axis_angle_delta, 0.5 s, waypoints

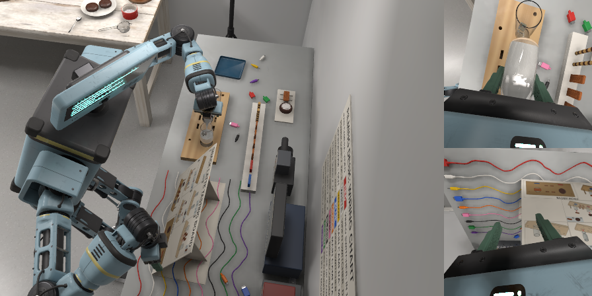R 390 -366 235, 13 2 -99, -25 97 -1, 72. L 435 322 124, 0 46 -89, 100 0 0, 56. Base. Camera 629 -853 1492, -7 59 -80, 99 15 2

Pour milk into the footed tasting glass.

right position: 0.0 0.0 0.0
left position: -0.1 -0.1 -0.9; rotation: -1.00 -0.01 0.00 20.2; gripper: 4.7
base: 0.0 0.0 0.0
